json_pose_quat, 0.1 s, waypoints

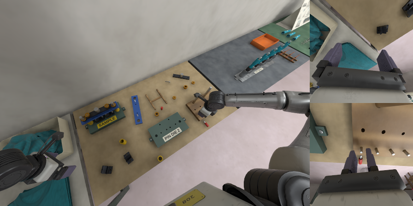R 323 -417 66, 0 0 -100, 37 -93 0, 26. L 349 333 213, 0 0 -100, -76 -65 0, 94. Base. Head -24 62. Camera 218 -26 699, 42 -19 -89, -41 -91 0
{"right": {"position": [0.323, -0.417, 0.066], "rotation": [0.001, 0.982, 0.187, 0.001], "gripper": 0.026}, "left": {"position": [0.349, 0.333, 0.213], "rotation": [0.002, 0.907, -0.421, -0.001], "gripper": 0.094}, "base": [0.000, 0.000, 0.000], "head": [-0.421, 1.090]}

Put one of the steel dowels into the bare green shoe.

{"right": {"position": [0.322, -0.416, 0.047], "rotation": [0.000, 0.982, 0.189, 0.002]}, "left": {"position": [0.349, 0.334, 0.213], "rotation": [0.002, 0.908, -0.418, -0.001]}, "head": [-0.418, 1.090]}
